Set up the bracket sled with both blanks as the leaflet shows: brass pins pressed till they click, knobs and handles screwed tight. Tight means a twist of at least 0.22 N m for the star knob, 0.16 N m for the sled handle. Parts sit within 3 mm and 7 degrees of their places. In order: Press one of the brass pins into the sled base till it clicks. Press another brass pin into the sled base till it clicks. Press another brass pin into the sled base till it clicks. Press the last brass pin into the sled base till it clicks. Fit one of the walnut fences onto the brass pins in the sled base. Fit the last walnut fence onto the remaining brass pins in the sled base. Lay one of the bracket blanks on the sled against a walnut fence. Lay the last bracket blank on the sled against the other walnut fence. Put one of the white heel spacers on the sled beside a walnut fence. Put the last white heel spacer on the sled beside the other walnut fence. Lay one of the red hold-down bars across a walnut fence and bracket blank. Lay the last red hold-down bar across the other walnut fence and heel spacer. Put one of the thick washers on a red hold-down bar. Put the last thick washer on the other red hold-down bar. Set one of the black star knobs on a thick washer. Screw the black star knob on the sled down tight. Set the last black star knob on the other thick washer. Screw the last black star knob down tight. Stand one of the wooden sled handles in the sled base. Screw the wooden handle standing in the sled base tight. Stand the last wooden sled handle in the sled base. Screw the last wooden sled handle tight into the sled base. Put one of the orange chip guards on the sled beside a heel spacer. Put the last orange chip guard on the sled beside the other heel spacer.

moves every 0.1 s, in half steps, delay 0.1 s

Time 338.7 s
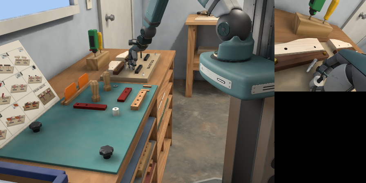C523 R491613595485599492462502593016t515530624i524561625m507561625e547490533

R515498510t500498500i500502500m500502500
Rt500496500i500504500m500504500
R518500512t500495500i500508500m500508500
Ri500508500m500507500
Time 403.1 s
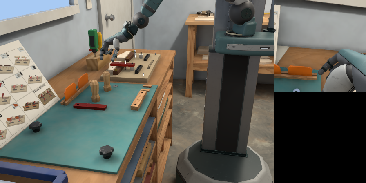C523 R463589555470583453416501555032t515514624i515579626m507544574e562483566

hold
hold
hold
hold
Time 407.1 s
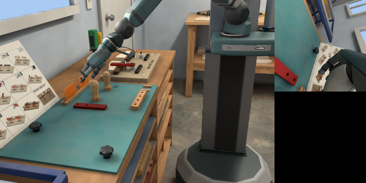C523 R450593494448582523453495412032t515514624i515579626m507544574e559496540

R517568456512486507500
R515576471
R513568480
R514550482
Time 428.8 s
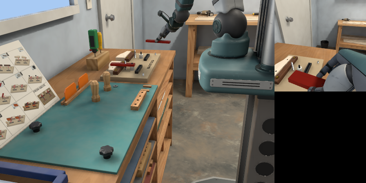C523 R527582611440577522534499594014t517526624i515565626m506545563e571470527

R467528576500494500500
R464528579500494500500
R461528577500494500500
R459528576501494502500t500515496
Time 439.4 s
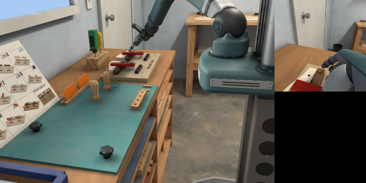C523 R491602655438577518523495597068t515491624i515604624m506543574e552506557

hold
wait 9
R521498507500498500500t500502501i500498501
R546490510500498492500t500516501i499483499
R577480514501496483500t501517500i500482497
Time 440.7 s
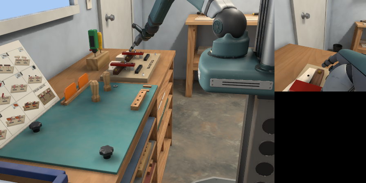C523 R492601656439577518523495597071t515488623i515604624m506543574e552506557

R597474514500494477500i500485495
R608476513499492475500t500509493i501487484
R613480512499492473500t500511486i501489486
R615484509497492474500t500510485i501490490
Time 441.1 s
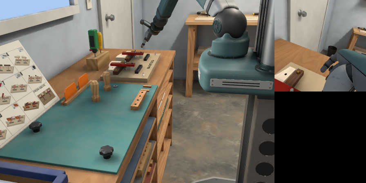C523 R511596657454587516518491598039t516507621i516580614m506543574e559499556

R616488505495490474500t501511488i500498497
R619494502494490472500t500504494i500496499
R620498498495488474500
R621500493493488475500t500500499i500499499
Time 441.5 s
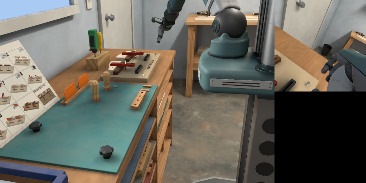C523 R533594657472595511509491599025t516519607i516574608m506543574e568493554

R620502491491488476500t500504499i500498499m500500499
R617504488492488477500t500501500i500499500m500500501
R610508486492488479500t500503500i500496500m500500499
R598508485493488483500t501506499i501493498m500500497
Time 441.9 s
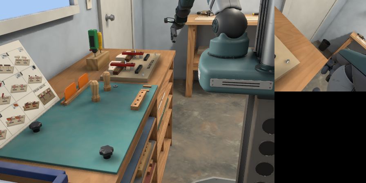C523 R554595653490599504500496600022t516520606i517572607m506543574e576489553

R581508486492490488500t501500500i500499500m499500500
R566506490493492491500t500503500i500498500m500500499
R546504495t500499501i499504502m500500502
R531502500500498500500
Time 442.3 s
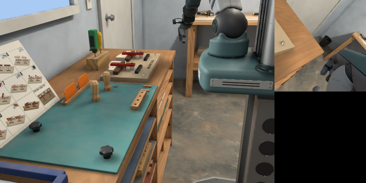C523 R566596650499600499494501600018t517523606i517568606m506543573e581488553

R523500500m500500502
Rt500499500
R519502501
R519502501 B500500503
B500500509
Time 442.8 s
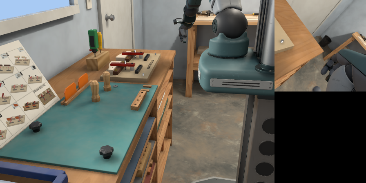C523 R567596650500600499494501600020t517523606i517571608m506543574e581488552

B500500516
B500500523
R519500501 B500500530
B500500536
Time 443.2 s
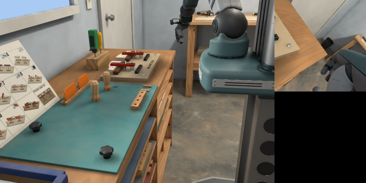C523 R560596648500600499490501599020t517522606i517571608m506543574e578488551

R519502501 B500500541
B500500547
R518502503 B500500553
R518500503 B500500558
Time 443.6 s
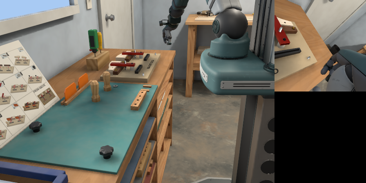C523 R539596642500600499477501597020t517522606i517571608m506543574e570488548

R518500503498498501500 B499500564
B498500571
R521500507501498502500 B499500574
B500500575
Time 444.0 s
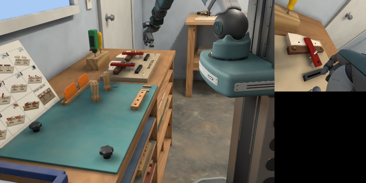C523 R511596627501600499459501591020t517522606i517571608m506543574e558488541

B501500577
B501500579
B501500580
B500500583
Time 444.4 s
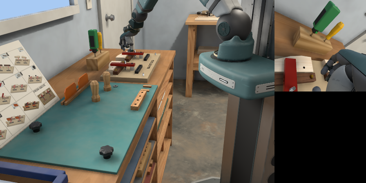C523 R480596603501600499439501579020t517522606i517571608m506543574e547488530

R513498503 B500500584
B500500584
B501500584
B501500583
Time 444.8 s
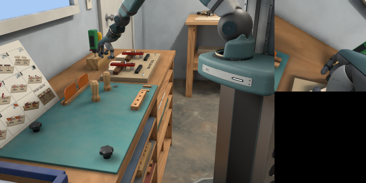C523 R456597574500600498420501560020t517522606i517571608m506543574e538486514

B500500582
B500500580
B500500577
B500500574
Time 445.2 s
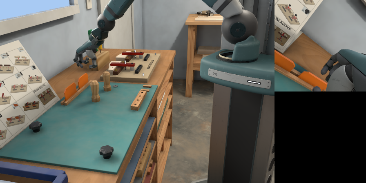C523 R439596532500600499408501538020t517522606i517571608m506543574e533485497

B500500571
B500500567
B500500563
R504498486 B500500558
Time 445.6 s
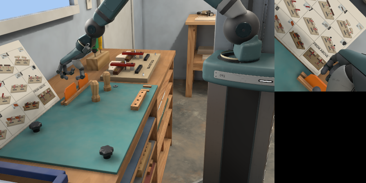C523 R432597497501600499402501517020t517522606i517571608m506543574e533485482

B500500553
R503500489 B500500548
B500500542
B500500536
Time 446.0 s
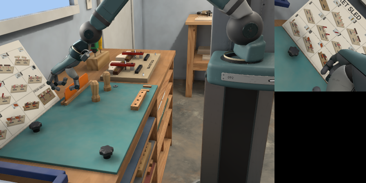C523 R433596469501600499400501501020t517522606i517571608m506543574e534485471

R504502491 B500500529
B500500523
B500500517
R504500491 B500500510
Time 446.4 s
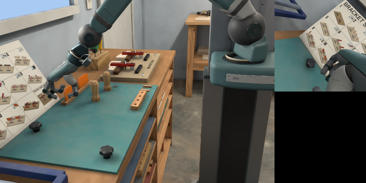C523 R435596454501600499400501491020t517522606i517571608m506543574e536485465

B499500503
B494500500
B485500500
B476500500
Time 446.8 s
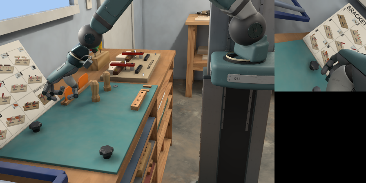C523 R436596451501600499401501490020t517522606i517571608m506543574e537485465

B466500499
B458500499
B451500500
B444500500
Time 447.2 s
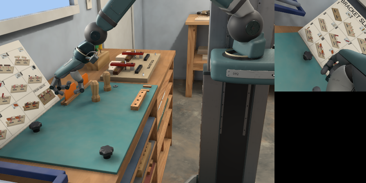C523 R439596465501600499401501490020t517522606i517571608m506543574e540485479

B439500500
B435500500
B433500500
B432500500
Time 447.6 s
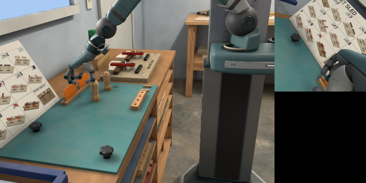C523 R445596491501600499401501490020t517522606i517571608m506543574e546485504

B433500500
B435500500
B439500500
B444500500
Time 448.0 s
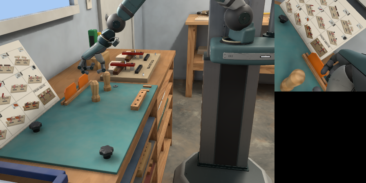C523 R452596520501600499401501490020t517522606i517571608m506543574e553485533

B451501499
B458501500
B465500502
B474500503
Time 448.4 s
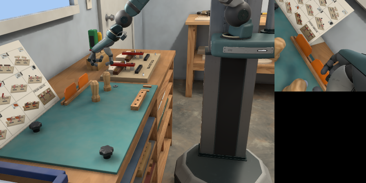C523 R458595543500600499400500490020t517522606i517571608m506543574e557486555

B484500500
hold
hold
hold
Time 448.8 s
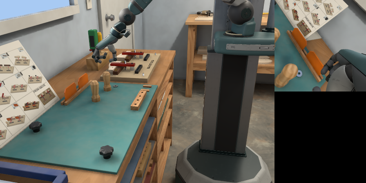C523 R460595550500600498401500489020t517522606i517571608m506543574e555489562

hold
hold
hold
hold
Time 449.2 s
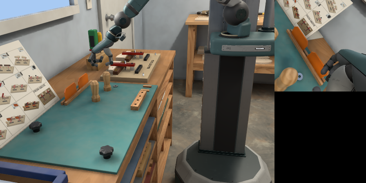C523 R456598548502600499401502489020t517522606i517571608m506543574e557487562

hold
hold
hold
R482520474502498499500
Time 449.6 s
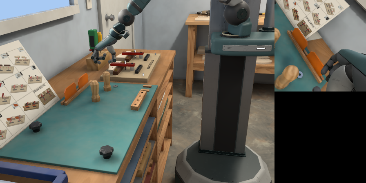C523 R460595549500600499401500490020t517522606i517571608m506543574e559485562

R467536464502496499500
R461542459502496501500
R464540460502496501500
R473534464502496501500
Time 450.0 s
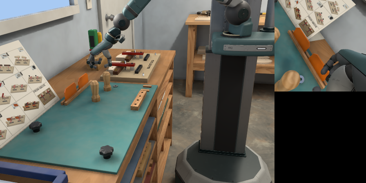C523 R454601546501600500401501487020t517522606i517571608m506543574e553493560

R485524469
R498510478
hold
hold
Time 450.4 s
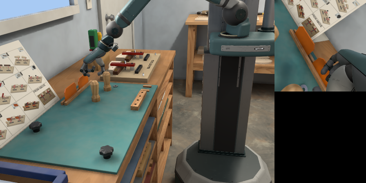C523 R447608542501600500401501485020t517522606i517571608m506543574e549498558

hold
hold
hold
R504504484
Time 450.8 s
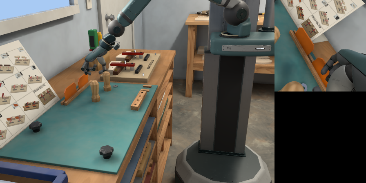C523 R449606542500600500401500485020t517522606i517571608m506543574e550497558

R508502483
R509498481
R509498481
R507502479500500500500
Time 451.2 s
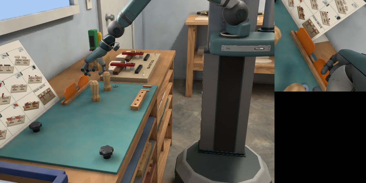C523 R449607541500600500401500485020t517522606i517571608m506543574e550497558

R507504479
R507502481
R508502483
hold
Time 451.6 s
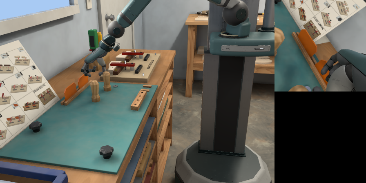C523 R449607539500600499401500484020t517522606i517571608m506543574e550497557

hold
hold
R505514496502500501500
R505530503
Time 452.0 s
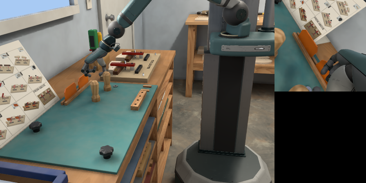C523 R449607539500600499401500484020t517522606i517571608m506543574e550497557

R504538501502502501500
R503542497
R504544493
R506542490
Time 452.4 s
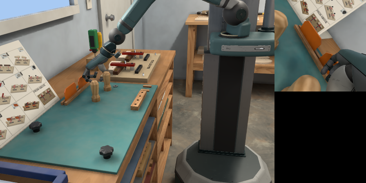C523 R449616541500600500401500484020t517522606i517571608m506543574e547501558

R506534490
R506526490
R505512488
R505504488
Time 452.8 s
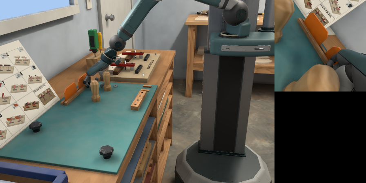C523 R449622541500600500401500484020t517522606i517571608m506543574e545506557

hold
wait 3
R507498490
R509496489
hold
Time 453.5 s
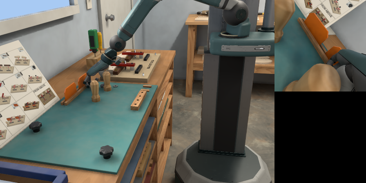C523 R449623541500600500401500484020t517522606i517571608m506543574e544506557

hold
hold
R502504491
R500506492
hold
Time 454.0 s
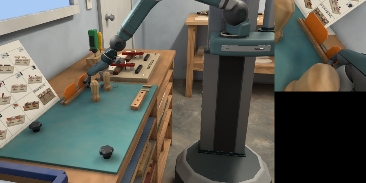C523 R449623542500600500401500484020t517522606i517571608m506543574e545506557

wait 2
Rt501505500i501495500
hold
Ri501495500
Ri500495500
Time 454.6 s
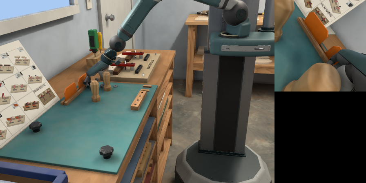C523 R449623542500600500401500484017t517524606i517569608m506543574e544507558

Rt500501500i500495500
Rt499497500i500495500
Ri501495500
Ri501495500
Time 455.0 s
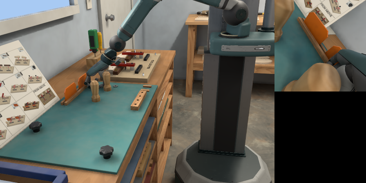C523 R449623542500600500401500484011t517527606i518562608m506543574e544507558

Ri501495500
Rt500499500i500495500
Rt501500500i500499500
Rt500503499i500498498m500500499
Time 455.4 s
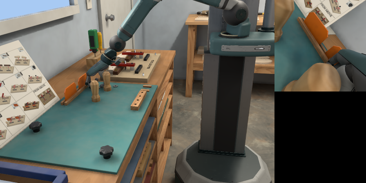C523 R449623542500600500401500484011t517524606i519557608m506543574e544507558

Rt501505499i501497498m500500497
R504502491t500504499
Rt500504499i501495498m500500497
R505504488m500500497
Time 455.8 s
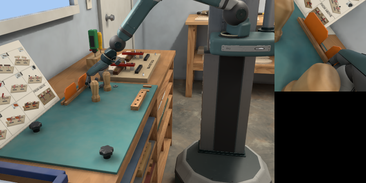C523 R449623542500600500401500484010t517526607i518559609m506543573e544507558

Rm500500497
hold
Rm500500497
hold
hold
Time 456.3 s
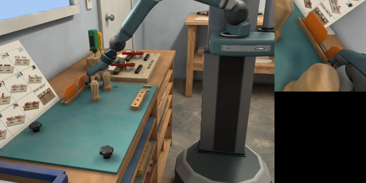C523 R449623542500600500401500485010t517526608i518559609m506544568e544507558

R507470496t499502498m500501498
R510438507502504499500
R519428530501508502500
R527438553500512500500
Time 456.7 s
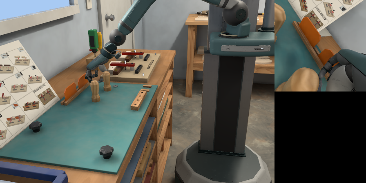C523 R449616544500600500401500485010t517526607i518559609m506544566e547502559

R533450567502514499500
R538460575502514499500
R542472577502516499500
R545482581500518500500
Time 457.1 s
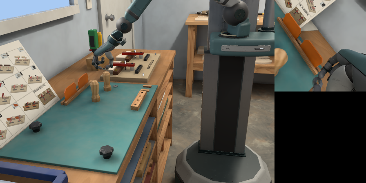C523 R457604561499600500400499496010t517526607i518559609m506545565e555490566

R550492583499518498500
R554498582501516498500
R558502579502516499500
R557504577500516500500
